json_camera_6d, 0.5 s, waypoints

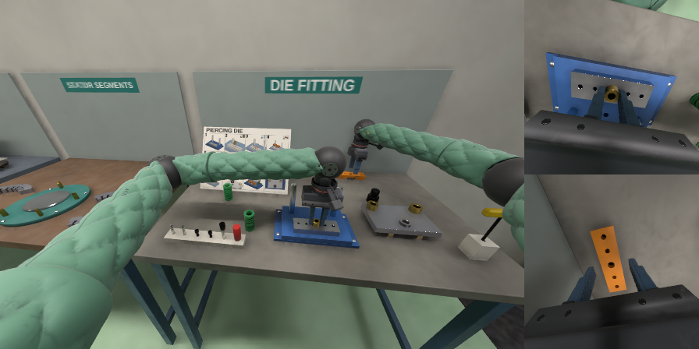R 477 -31 913, 0 87 49, -13 49 -86, 60. L 177 150 567, 0 87 49, -99 -8 14, 24. Base. Camera 476, 0 -87 -49
{"right": {"position": [0.477, -0.031, 0.913], "rotation": [0.992, 0.059, -0.114, -0.128, 0.487, -0.864], "gripper": 0.060}, "left": {"position": [0.177, 0.150, 0.567], "rotation": [-0.161, 0.485, -0.859, -0.987, -0.076, 0.143], "gripper": 0.024}, "base": [0.000, 0.000, 0.000]}

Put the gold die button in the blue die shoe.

{"right": {"position": [0.477, -0.031, 0.913], "rotation": [0.992, 0.059, -0.113, -0.128, 0.487, -0.864], "gripper": 0.060}, "left": {"position": [0.177, 0.156, 0.570], "rotation": [-0.161, 0.485, -0.859, -0.987, -0.076, 0.142], "gripper": 0.038}, "base": [0.000, 0.000, 0.000]}
